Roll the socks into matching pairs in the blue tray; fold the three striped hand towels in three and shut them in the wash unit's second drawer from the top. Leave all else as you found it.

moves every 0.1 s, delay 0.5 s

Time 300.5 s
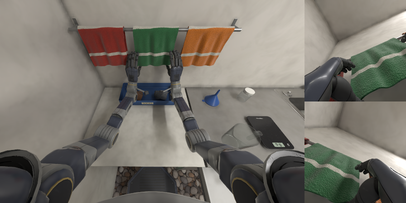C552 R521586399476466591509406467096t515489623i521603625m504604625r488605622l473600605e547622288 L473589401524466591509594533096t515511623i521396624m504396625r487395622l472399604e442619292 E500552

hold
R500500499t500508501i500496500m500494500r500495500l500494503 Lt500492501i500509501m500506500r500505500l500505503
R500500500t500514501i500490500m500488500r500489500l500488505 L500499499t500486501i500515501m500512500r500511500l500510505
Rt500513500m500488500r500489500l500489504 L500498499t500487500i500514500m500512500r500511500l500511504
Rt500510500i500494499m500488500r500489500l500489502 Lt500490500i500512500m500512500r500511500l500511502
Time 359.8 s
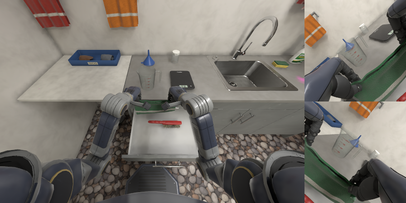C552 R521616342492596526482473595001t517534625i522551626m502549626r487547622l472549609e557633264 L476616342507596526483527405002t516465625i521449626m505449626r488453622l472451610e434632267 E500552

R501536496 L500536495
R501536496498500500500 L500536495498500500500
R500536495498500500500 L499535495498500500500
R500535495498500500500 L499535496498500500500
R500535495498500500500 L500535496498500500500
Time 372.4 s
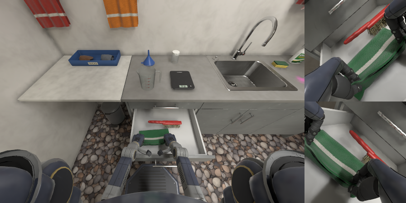C552 R520704311494600504481495598001t517534625i522551626m502549625r487548622l471551610e535627211 L476703310506600504481505402002t516465625i521448626m505448625r487452622l472450610e452627211 E500552

R499498499t500499500i500501500 L500498500t500501500i500499500m500496500
R500498498m500501500r500503500 L500498499
R500498498t500501500 L500498499
R500497499 L500497500
R500497499 L500497500
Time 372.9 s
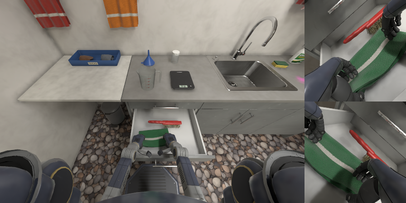C552 R521703310494600504481495598045t515516624i521578625m504576626r487574622l472577610e535626211 L476703309506600504481505402045t515484624i521422625m504426625r487427622l472424610e452626210 E500552

R500498498 L500497500
R500498498 L500498500
R500497499 L500498500
R500497500 L500497500
R500497500 L500496501
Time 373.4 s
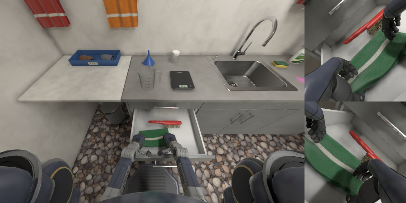C552 R520702310494600504481495598046t515516624i521578626m504577625r487578622l472580609e535626210 L476702309506600504481505402046t515484624i521423625m504423625r487422622l472420609e452626210 E500552

R500497499 L500496501
R500496499 L500496501
R500495500 L500495501
R500494501 L500494501
R500493501 L500493500
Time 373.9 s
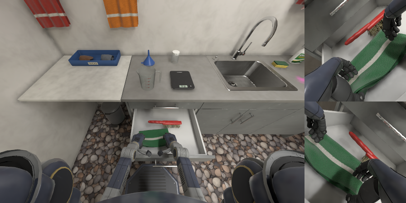C552 R521701310494600504481495598046t515516624i521578626m504577625r487578622l472580609e535625209 L476700309506600504481505402046t515484624i521423625m504423625r487422622l472420609e452626210 E500552

R500495500
hold
L500500500
hold
hold
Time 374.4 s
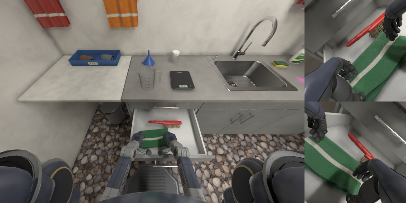C552 R521698310494600504481495598046t515516624i521577626m504577625r487578622l472580609e535625209 L476698310506600504481505402046t515484624i521423625m504423625r487422622l472420609e452626210 E500552

hold
hold
L500500500
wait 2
R500497500 L500497500
R500494500 L500494500
R500490501 L501490500
R500486502 L501486502
R500483503 L500483503
R500481504e495500501 L500481504
R500479505 L500479505
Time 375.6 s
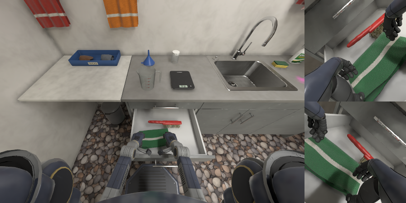C552 R521697310494600504481495598046t515516624i521577626m504577625r487578622l472580609e534625209 L475697310506600504481505402046t515484624i521423625m504423625r487422622l472420609e452626209 E500552

R500477506501500501500 L499477506501500500500
R500475508503500501500 L499475508503500499500
R500473509503500500500 L500473510503500499500
R501473510503500500500 L499473511503500499500
R501475511503500501500 L499475511
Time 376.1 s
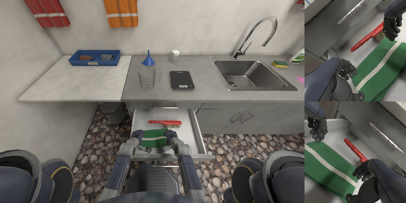C552 R521688312494600504481495598046t515516624i521577626m504577625r487578622l472580609e533625209 L476688312506600504481505402046t515484624i521423625m504423625r487422622l472420609e452626209 E500552

R500480509502500501500 L499481508502500500500
R501486506 L499486506502500500500
R501492503501500500500 L500492503
hold
hold
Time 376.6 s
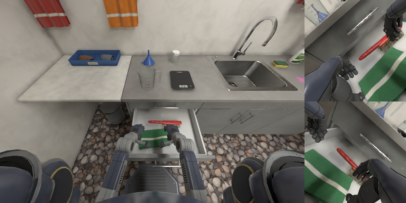C552 R521674317494599509482490598046t515516624i521577626m504577625r487578622l472580609e533626210 L475674317507599508481510402046t515484624i521423625m504423625r487422622l472420609e451627212 E500552

hold
hold
hold
hold
hold
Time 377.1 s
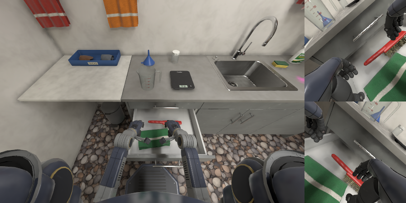C552 R521669319493599511482488598046t515516624i521577626m504577625r487578622l472580609e534627212 L475669319507599510481511402046t515484624i521423625m504423625r487422622l472420609e450628213 E500552

R500498499 L500497499e504496499
R500491499e498491500 L500490499e504490499
R500483500e498484501 L500483500e501484500
R500479500e500480501 L500479500e500480500
R500479499e500479500 L500478499e500479500
R500483499e500480500 L500482499e500480499
R500490499e500488500 L500491499e500488500
hold
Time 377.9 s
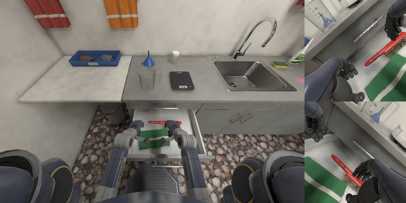C552 R521669319493599511482488598046t515516624i521577626m504577625r487578622l472580609e533627212 L475668319507599510481511402046t515484624i521423625m504423625r487422622l472420609e451628213 E500552

hold
R500499500
hold
Rt500499500i500501500m500502500r500502500l500501500 L500499500t500501500i500499500m500498500r500499500l500499500
R500493502502500500500t500490500i500510500m500510500r500510500l500510500 L499492502503499500500t500510500i500490500m500490500r500490500l500491500
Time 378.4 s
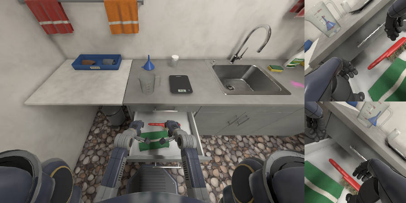C552 R521669319493599511482488598046t515516624i521577626m504577625r487578622l472580609e534627212 L475669319507599510481511402046t515484624i521423625m504423625r487422622l472420609e451628213 E500552

R499483506506499501500t500482500i500518500m500518500r500516500l501513498 L498483506506498500500t500518500i500482500m500482500r500484500l501488499
R498472510510499501500t500477499i500520500m500522500r500523500l501516495 L496473510510498500500t500523500i500480501m500478501r500482500l501484495
R498464514513499501500t500481499i500518499m500518500r500516500l501511495 L494464514513497500500t500518499i500482499m500482500r500481499l500486494
R497459516516498501500 L493459516516496500500t500510498l499490495
R497457519517498501500r500504500l499507497 L492457518517496499500
R496458520518499502500 L491459519518496499500l500497498
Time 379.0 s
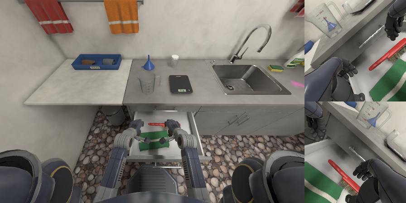C552 R521667320493599513481486597058t515511625i521584626m504584626r487584622l472587610e534627212 L475667320507599513482514403058t515489624i521417625m504417625r487416622l472413609e452628213 E500552

R495461520518499503500l499503498 L490461521518496499500t500501500
R494464520518499504500 L490464520518497499500
R494466521518499504500 L489466520519498499500
R493468521518499505500 L488468520519498499500
R492469521518499505500 L488470520518498499500
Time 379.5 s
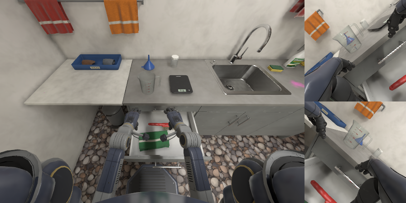C552 R519646331490592539479460589096t515489623i521604625m504605626r487605622l473602604e536627212 L471646330506592540489540409096t515511623i521395625m504395626r487394621l472398604e452627212 E500552

R495479515513500503500 L491479514513499499500
R498491506 L496491505506500499500
hold
R500500498
hold
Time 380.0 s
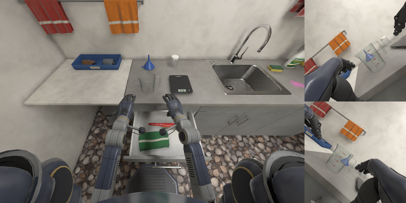C552 R515626343482572567482431570096t515489623i521604625m504605626r487606622l472604602e540630217 L465626343505572569494569428096t515512623i521395624m504395626r487394621l473399604e451629214 E500552

hold
R498495503503499501500 L497495504503500500500
R495489507507499502500 L494490510507499500500
R493483512511499503500 L492485515511499499500
R491479515514499504500 L490480519514499498500
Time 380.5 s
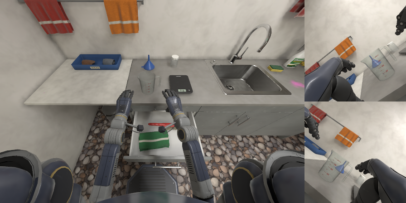C552 R515622346481566572484425564096t515489623i521604625m504605626r487606622l472604602e542631220 L464622346506566575495575434096t515511623i521395624m504395626r487394621l473399604e450630216 E500552

R490477518515499505500 L488478521516499498500
R490477519516499505500 L487477522517499498500
R489476519516499505500 L487477523517500498500
R489475518516499505500 L486477523517500499500
R489474519517499505500 L487476523517501499500
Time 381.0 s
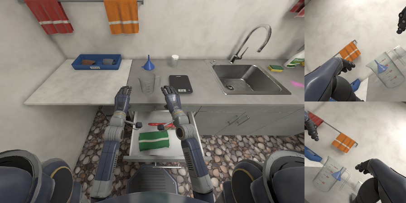C552 R511615352477554581486416552096t515489623i521604625m504605626r487606622l472604602e545633225 L460615353505554584497584446096t515511623i521395624m504395626r487394621l473399604e448632222 E500552

R487474519517499505500 L486476524517502498500
R488475519517499505500e494500534 L486476524517503498500
R489475520517499504500 L485476524517503498500
R487475520517499505500 L486476524518504498500
R489475520516500505500 L486476525518503498500
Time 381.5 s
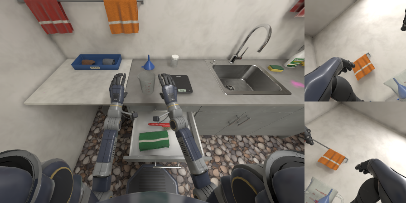C552 R505601363472525593494403524096t515489623i521604625m504605626r487606622l472604602e549636241 L453602366507525597499597475096t515511623i521395624m504395626r487394621l473399604e443635236 E500552

R489477519515500504500 L487478524516503499500
R491479517514499504500 L489480521514503499500
R493483513511499503500 L491484515511502499500e496490532
R495487509508500502500 L495487511508501499500
R498492503505500502500 L498492505505501499500
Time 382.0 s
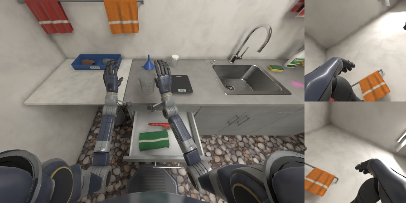C552 R499588374470495595502400495096t515489623i521604625m504605626r487606622l472604602e546635256 L446589379513495599502600505096t515511623i521395624m504395626r487394621l473399604e438635253 E500552

R500497500 L499497500502500500500
hold
L501499499
R501499499
hold
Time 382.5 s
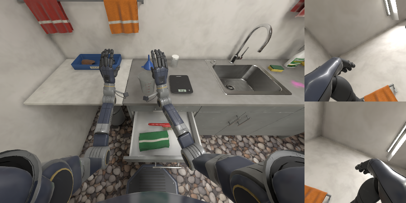C552 R495578381470473592508404474096t515489623i521604625m504605626r487606622l472604602e542630273 L441580388516473595505596526096t515511623i521395624m504395626r487394621l473399604e434630271 E500552

hold
R502499499 L501499498
hold
hold
L501499499
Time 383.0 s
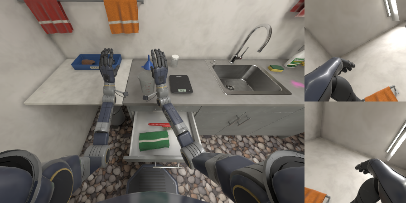C552 R495577382470472591509404474096t515489623i521604625m504605626r487606622l472604602e542629274 L441579389516472595505596527096t515511623i521395624m504395626r487394621l473399604e434630273 E500552

hold
B500501500
B501507500
B502516500
R497499499 B503525500
B503534500
B504542500
B505548499
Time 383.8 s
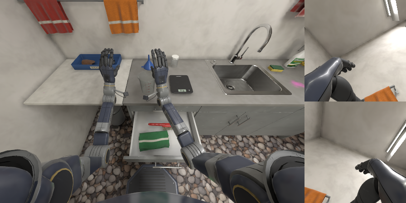C552 R495577382470472591509404474096t515489623i521604625m504605626r487606622l472604602e542629274 L441579389516472595505596527096t515511623i521395624m504395626r487394621l473399604e434630273 E500552

B506554499
B507558500
B507561500
B507564500
B507565499
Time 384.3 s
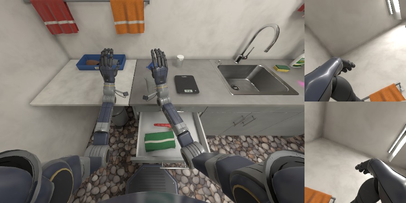C552 R495577382470472591509404474096t515489623i521604625m504605626r487606622l472604602e541629274 L441579389516473595505596527096t515511623i521395624m504395626r487394621l473399604e433630273 E500552

B507564499
B507561500
B506557500
B506553500
B505547500
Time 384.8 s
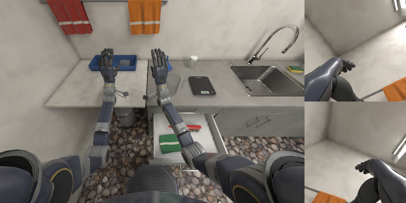C552 R495577382470472591509404474096t515489623i521604625m504605626r487606622l472604602e541629274 L441579389516473595505596527096t515511623i521395624m504395626r487394621l473399604e433630273 E500552

B504540500
B503533500
B503524499
B502515499
hold
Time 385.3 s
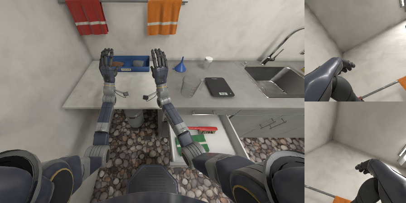C552 R495577382470473591509404474096t515489623i521604625m504605626r487606622l472604602e542629274 L442580389516472595505596527096t515511623i521395624m504395626r487394621l473399604e434630273 E500552

hold
hold
hold
hold
hold
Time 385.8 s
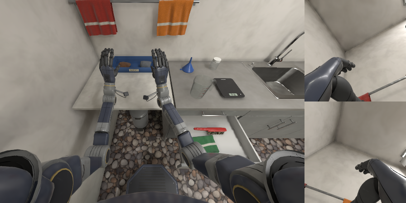C552 R496577382470473591509404474096t515489623i521604625m504605626r487606622l472604602e543629274 L442580389516472595505596527096t515511623i521395624m504395626r487394621l473399604e435630273 E500552

hold
hold
hold
B502501500
B507502502
